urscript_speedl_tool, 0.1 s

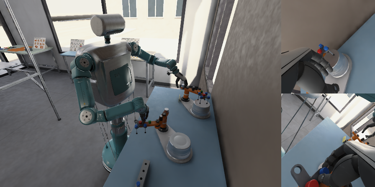R 7 647 716, 1 100 1, 40 -1 91, 12, tips 15 32 124, 21 60 125, 4 58 125. L 339 599 1058, 0 100 0, -93 0 37, 31, tips 15 -24 124, 22 -70 126, 4 -70 125. Base. Camera 852, -1 53 85, 100 3 0

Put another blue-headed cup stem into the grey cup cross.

speedl(in_tool([0.000, 0.000, 0.000, 0.00, 0.00, 0.00]), a=5) # right
rq_move(255) # right
set_thumb([0.000, 0.000, 0.000]) # right
set_index([0.000, 0.000, 0.000]) # right
set_middle([0.000, 0.000, 0.000]) # right
speedl(in_tool([0.000, 0.000, 0.000, 0.00, 0.00, 0.00]), a=5) # left
rq_move(172) # left
set_thumb([0.000, 0.000, 0.000]) # left
set_index([0.000, 0.000, 0.000]) # left
set_middle([0.000, 0.000, 0.000]) # left
set_base([0.000, 0.000, 0.00])
